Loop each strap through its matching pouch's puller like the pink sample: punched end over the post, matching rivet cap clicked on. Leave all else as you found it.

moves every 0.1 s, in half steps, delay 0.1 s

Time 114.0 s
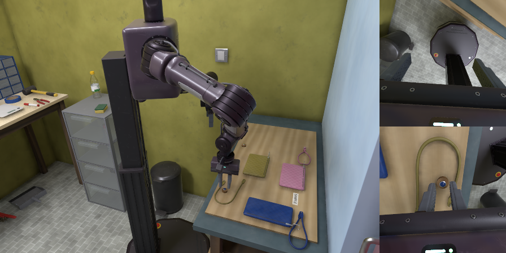C528 R529691468499600499404500528024e526573410 L519656554500600500504500400110e433619572

R499516502501500498500
R497514501
R497506501
hold
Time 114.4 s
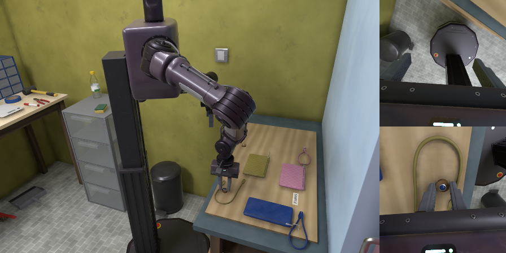C528 R529694468500600500404500528024e526575411 L519656554500600500504500400110e433619572

R498498499500500500476
hold
R499500502
hold
hold
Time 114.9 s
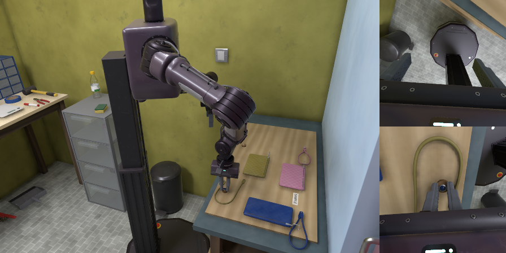C528 R529694468500600500404500528011e526575411 L519656554500600500504500400110e433619572

hold
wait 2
R500478500
R505458498
R524448487
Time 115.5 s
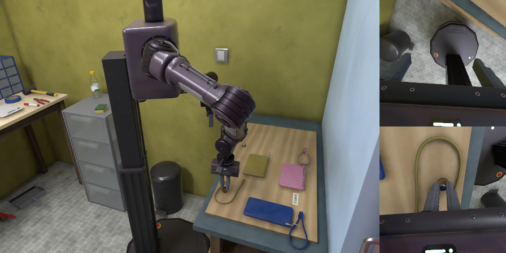C528 R530690468500600500404500528011e525572409 L519656554500600500504500400110e433619572

R543448475500504500500
R566468462500506500500
R584490453498506499500
R592500450498508499500
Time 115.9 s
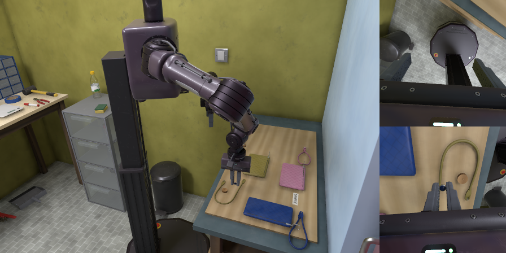C528 R544683459500600500405500531011e524566406 L519656554500600500504500400110e433619572

R592500450500508500500
R589500451500508500500e516492514
R589498451500508500500e522492521
R591498452500508500500
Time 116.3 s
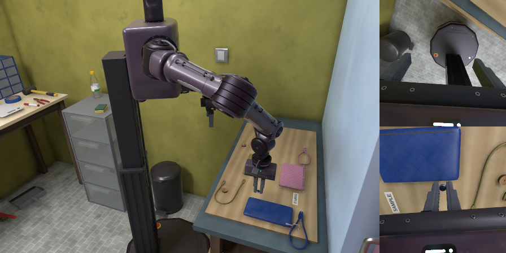C528 R565683448500600500407500537011e527564408 L519656554500600500504500400110e433619572

R589500451498508499500
R589502451499508497500
R587506452501508498500
R576514459
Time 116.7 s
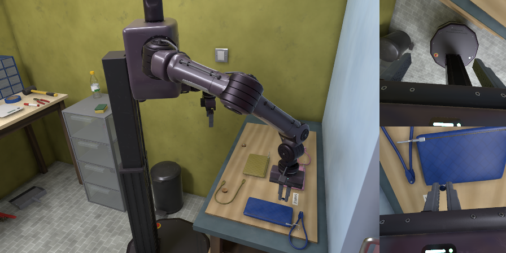C528 R586684437499600500410499543011e532566416 L519656554500600500504500400110e433619572

R563520467498504499500
R540522476
R522518486
R508508494
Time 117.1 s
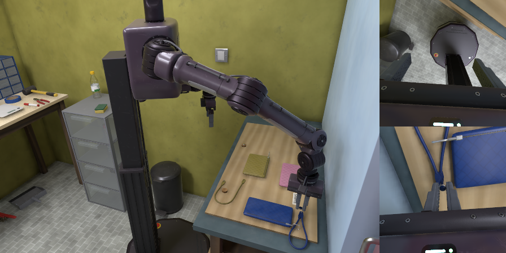C528 R596689431499600500410499544011e537573426 L519656554500600500504500400110e433619572

R500500500
hold
hold
hold
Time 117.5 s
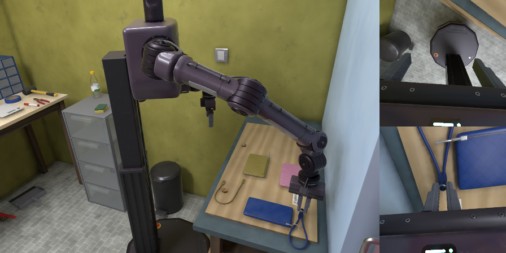C528 R596690431500600500410500544011e537573426 L519656554500600500504500400110e433619572

hold
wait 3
R498504506
R500510511
R499512510
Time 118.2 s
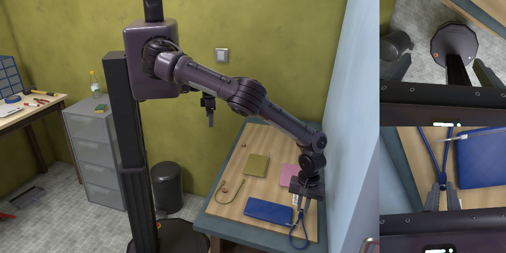C528 R597691432500600500410500545011e538574428 L519656554500600500504500400110e433619572

R498508506
R497508501
R497508501
hold
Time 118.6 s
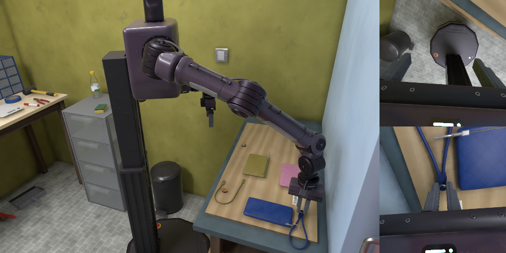C528 R597693432499600500410500545011e538576430 L519656554500600500504500400110e433619572

R497500501501500498500
hold
hold
R497502501
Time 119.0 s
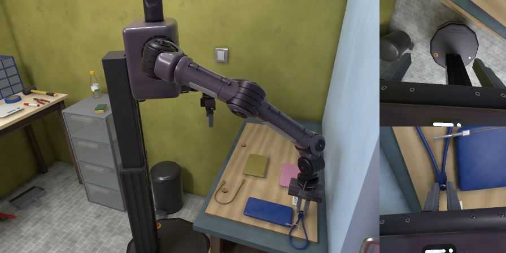C528 R597693432500600500410500545011e538576429 L519656554500600500504500400110e433619572

R497506501
R497510501
R497512501
R496516501
